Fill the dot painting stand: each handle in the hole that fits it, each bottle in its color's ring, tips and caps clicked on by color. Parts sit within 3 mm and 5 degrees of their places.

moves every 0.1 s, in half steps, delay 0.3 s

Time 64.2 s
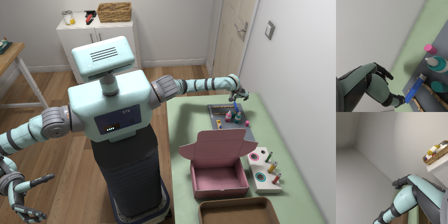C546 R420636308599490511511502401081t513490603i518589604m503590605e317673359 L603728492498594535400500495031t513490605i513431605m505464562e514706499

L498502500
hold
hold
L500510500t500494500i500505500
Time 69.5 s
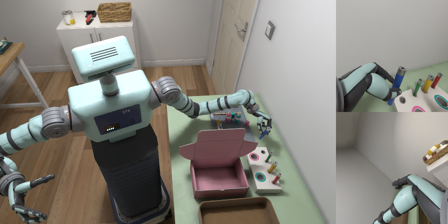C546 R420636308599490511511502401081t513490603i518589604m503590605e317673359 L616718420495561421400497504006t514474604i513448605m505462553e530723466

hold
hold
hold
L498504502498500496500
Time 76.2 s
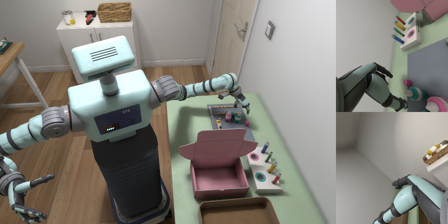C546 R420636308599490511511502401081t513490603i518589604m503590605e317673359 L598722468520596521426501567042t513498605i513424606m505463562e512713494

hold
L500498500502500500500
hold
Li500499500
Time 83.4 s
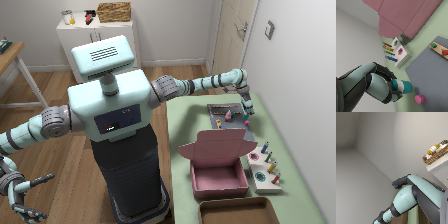C546 R420636308599490511511502401081t513490603i518589604m503590605e317673359 L603714454529595509472499596025t513480604i520442605m505442605e526703495

L523478427500534500500e561474460
L522476421500534500500e559472454
L522472417498536500500
L522472415498536500500
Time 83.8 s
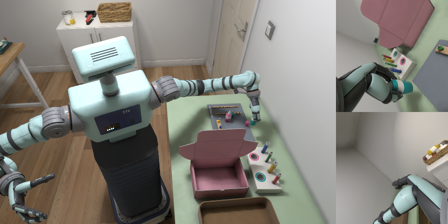C546 R420636308599490511511502401081t513490603i518589604m503590605e317673359 L610710438530595500503499600025t513480604i520442605m505442605e543697487

L520472413500534498500
L514476411500534498500
L504480410498536500500
L491488409498536500500e533484428
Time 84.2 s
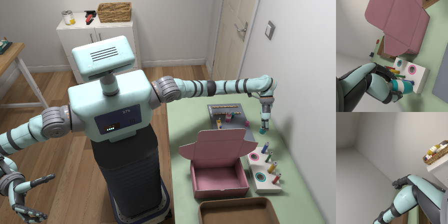C546 R420636308599490511511502401081t513490603i518589604m503590605e317673359 L615706421528596492527500596025t513480604i520442605m505442605e553691478

L476498410498536500500e525496430
L462510413498534500500
L454522420498530500500
L455538431498526500500
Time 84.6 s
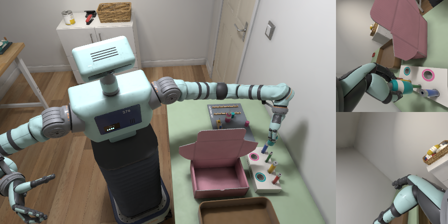C546 R420636308599490511511502401081t513490603i518589604m503590605e317673359 L616702398524596484555500583025t513480604i520442605m505442605e564684459

L462554443498524500500
L475562460498518500500
L486566473500514500500
L491560483500510500500
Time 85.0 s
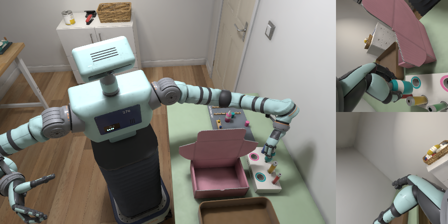C546 R420636308599490511511502401081t513490603i518589604m503590605e317673359 L608708383521596480571500571025t513480604i520442605m505442605e565687451

L495548492498506500500
L498526498
Lt502486497
hold
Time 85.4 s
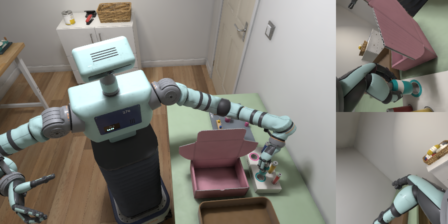C546 R420636308599490511511502401081t513490603i518589604m503590605e317673359 L604723376518596477579500562025t513480604i520442605m505442605e563695444

hold
L498502500
L498510500
L498512500
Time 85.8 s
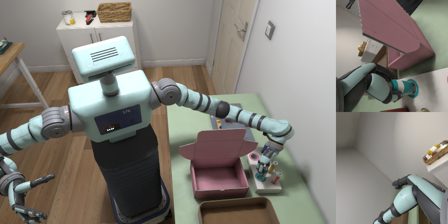C546 R420636308599490511511502401081t513490603i518589604m503590605e317673359 L604726375518596476579501561025t513480605i520442605m505442605e562696443

L498514502502500500500
L498518502
L498520502
L500520502
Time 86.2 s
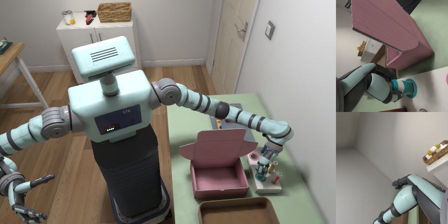C546 R420636308599490511511502401081t513490603i518589604m503590605e317673359 L604729375518596476579500561025t513480605i520442605m505442605e562697442

L500520502
L498516502e493514491
L498508502
L498502502
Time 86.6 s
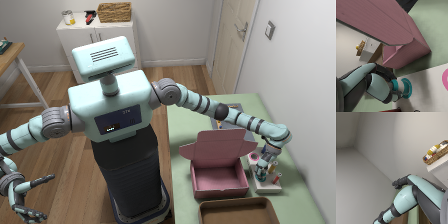C546 R420636308599490511511502401081t513490603i518589604m503590605e317673359 L604734375517596477579500561025t513480605i520442605m505442605e561699441

hold
hold
L500498500t501489498i499506499m500505499
L500500500t500496500i500502500m500502500
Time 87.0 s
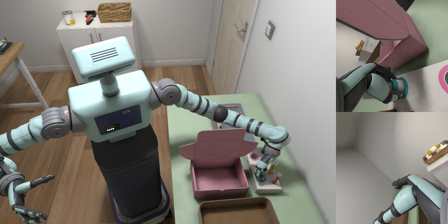C546 R420636308599490511511502401081t513490603i518589604m503590605e317673359 L604737375518596477579500561025t513480605i520442605m505442605e560701440

L498498500t500501500i500499500m500499500
L498492502t500501500i500499500m500499500
L500470502t500502500i500498500m500498500
L500444500t500502500i500497500m500497500
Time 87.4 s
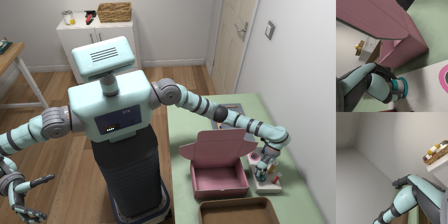C546 R420636308599490511511502401081t513490603i518589604m503590605e317673359 L604737375518596477579500561026t513481605i520442606m505442605e560701440

L498422502498496500500t500505500i500494500m500494500
L498406502498490502500t500510500i500489500m500489500
L500396502498484506500t500514500i500486500m500486500
L500394506497480508500i500488500m500489500
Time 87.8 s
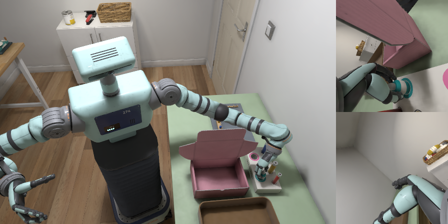C546 R420636308599490511511502401081t513490603i518589604m503590605e317673359 L604729374518596477579500562032t513483605i520439606m505439606e562697442

L495404520497474510500
L492416533497468512500e505470544
L490440549497466514500
L488462561497466514500
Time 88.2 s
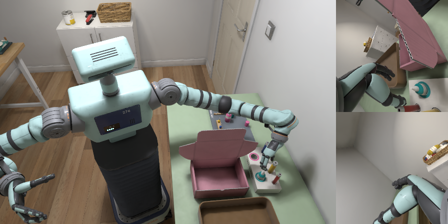C546 R420636308599490511511502401081t513490603i518589604m503590605e317673359 L604706376517596478570504572059t513496605i520425606m505425606e566687449

L487480567497466514500
L487490571497466512500
L487494573497464512500
L487496573499464514500e461522561
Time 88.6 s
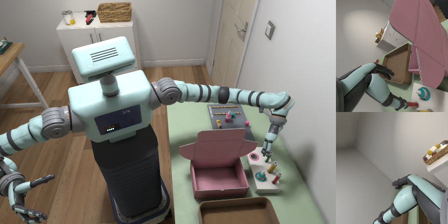C546 R420636308599490511511502401081t513490603i518589604m503590605e317673359 L602696385514597480551510586062t513498605i520423606m505424606e564685459

L485496573499466514500
L487498573497466512500
L487498575497466512500
L487496575499464514500
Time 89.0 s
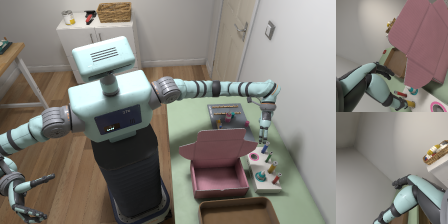C546 R420636308599490511511502401081t513490603i518589604m503590605e317673359 L599694401510598481524516596062t513498605i520423606m505424606e557688474

L487496575499464514500
L485496573499466512500
L485496573499466512500e451508541
L487494573497466512500
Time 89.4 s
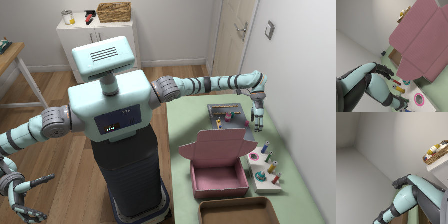C546 R420636308599490511511502401081t513490603i518589604m503590605e317673359 L596694416506598481496519598062t513498605i520423606m505424606e546691487

L487494573497466512500
L487496573499466514500
L487496573499464514500
L485494571497464512500
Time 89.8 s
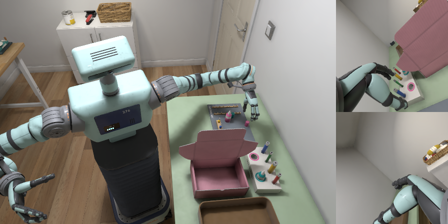C546 R420636308599490511511502401081t513490603i518589604m503590605e317673359 L593693433503598480469520593062t513498605i520423606m505424606e535693497

L485496571497466512500e448498526
L487498571497466512500
L489502567499466512500
L489510563499466512500
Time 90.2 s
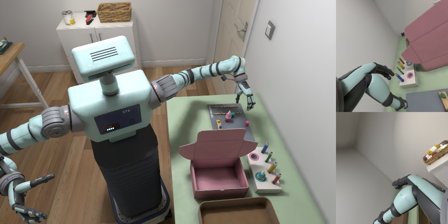C546 R420636308599490511511502401081t513490603i518589604m503590605e317673359 L589692451498598478440517578062t513498605i520423606m505424606e520691506

L488522555497464512500
L491536547497464512500e456518503
L493554538499466512500e462530493
L496570526499468512500e467540486
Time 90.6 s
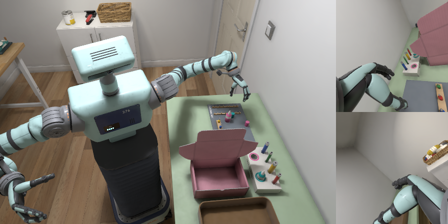C546 R420636308599490511511502401081t513490603i518589604m503590605e317673359 L586694465496597475420512559062t513498605i520423606m505424606e509690510

L497576512499470510500e470548478
L500578504499474510500e476550472
L500570500499480508500
L500558498500484506500
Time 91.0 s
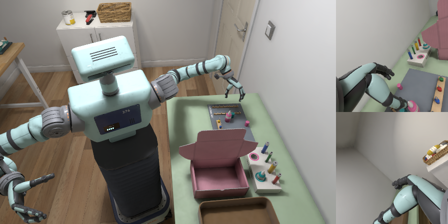C546 R419636308599490511511502401081t513490603i518589604m503590605e317673359 L585705472494596472408506539062t513498605i520423606m505424606e503696508

L500530498500490502500
L500506500
hold
hold
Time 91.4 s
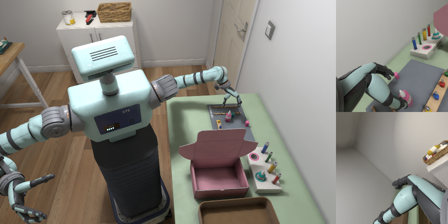C546 R420636308599490511511502401081t513490603i518589604m503590605e317673359 L585721472493595470403500523062t513498605i520423606m505424606e498706503

L500512500t500497500i500503500m500505500
L500528500
L500536498
L500540498t500497500i500503500m500505500e494528477
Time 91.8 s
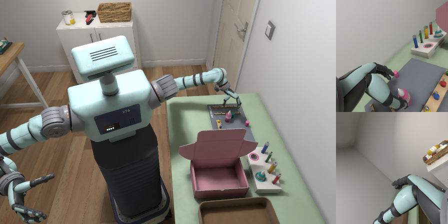C546 R420636308599490511511502401081t513490603i518589604m503590605e317673359 L585723472494595470402500522062t513498605i520423606m505424606e498707502

L500538500i500503500m500505500e494528477
L500532500t500497500m500505500e495520482
L500524500t500497500i500503500m500506500e497514486
L500518500i500504500m500506500
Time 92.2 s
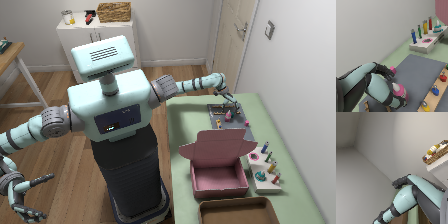C546 R420636308599490511511502401081t513490603i518589604m503590605e317673359 L585733472494595470402500522052t513494605i520428606m505431606e496713497

L500510500t500497500m500506500
L500504500t500497500i500504500m500506500
Lt500497500i500505500m500506500
Lt500496500i500505500m500506500
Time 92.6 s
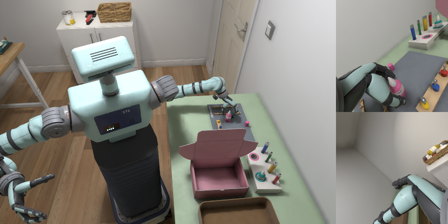C546 R420636308599490511511502401081t513490603i518589604m503590605e317673359 L585737472494595470402500522044t513492605i520431606m505438606e495715495

L500498502t499496500i500506500m500506500
Lt499496499i500507499m500506499
L500492500t500495499i500507499m500506499
L500482500t500499500i500506500m500501500
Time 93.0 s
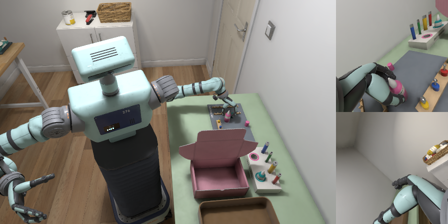C546 R420636308599490511511502401081t513490603i518589604m503590605e317673359 L585738472494595470402500522034t513488605i520437606m505445606e495716495

L500472500i500504500m500500499
L500466500i500504500
L500466500i500505500
L500470500i500505500
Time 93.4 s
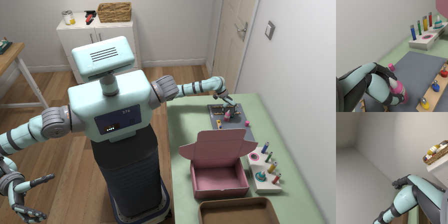C546 R420636308599490511511502401081t513490603i518589604m503590605e317673359 L585735472494595470402500522029t513487605i520444605m505446606e495714496

L500482500t500494500i499501500m500501500
Lt501488498i499502499m500503499
Lt501483497i499504498m500506498
Li499507497
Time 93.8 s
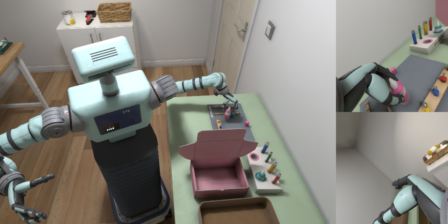C546 R420636308599490511511502401081t513490603i518589604m503590605e317673359 L585729472494595470402500522028t512487605i521447606m505446605e496710499

Lt501484497i499509497m500508497
Lt501489498i499507498m500507498
L503494490500506500500m500506498
L510488471500514500500e524502496
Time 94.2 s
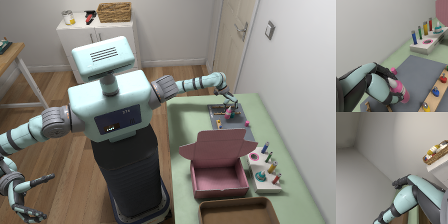C546 R420636308599490511511502401081t513490603i518589604m503590605e317673359 L585729472494595470402500522026t513484605i520446605m505446605e496710499

L516486451500522500500
L521486437498530498500
L521488431498534498500
L521488431500536498500
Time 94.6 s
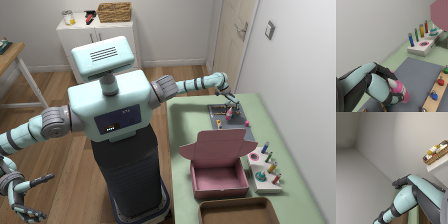C546 R419636308599490511511502401081t513490603i518589604m503590605e317673359 L586727466491595471405500531026t513485605i521446605m505447605e501710499

L519488433498536496500t501486497i498507498m500507497e557498482
L519490433498536498500t501484497i498508498e558502476
L519490433498534498500t501488498i499506499m499506498
L519490433498534498500t501487498m499506498
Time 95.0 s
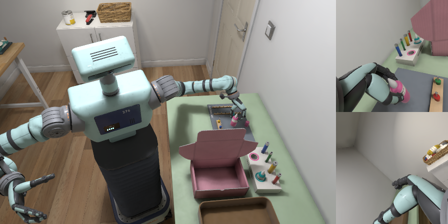C546 R420636308599490511511502401081t513490603i518589604m503590605e317673359 L591726453485595473415502553026t513485605i521446605m505447605e511709498

L519488433498534498500t501486498i499507498m499507498
L519488435498534496500t501487498m500506498
L519490435500536496500t501486498e561492458
L519490433500536498500t502484497i498508498m500507497
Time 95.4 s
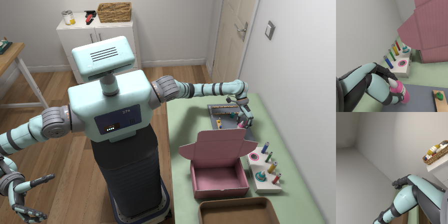C546 R420636308599490511511502401081t513490603i518589604m503590605e317673359 L595724438480595477432503574026t513485605i521446606m505447605e524708493

L519490431498534498500
L519494431498534496500
L519498433498534496500i499508497
L517502433498532498500e549492435
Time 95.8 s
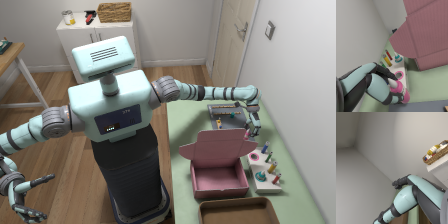C546 R420636308599490511511502401081t513490603i518589604m503590605e317673359 L599723423476596483455505589025t513485605i520446606m505447605e538705484

L516506439498526498500e539496437
L514510451500520496500e528498446
L506508468500512498500
L501502488
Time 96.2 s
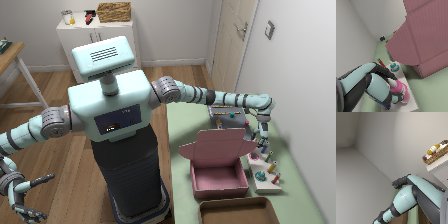C546 R420636308599490511511502401081t513490603i518589604m503590605e317673359 L604724408473596488479506598025t513485605i520447605m505448605e550702472

Lt501486497i499507498
Lt500488498i499506499m500505498
L498496502500500498500
hold
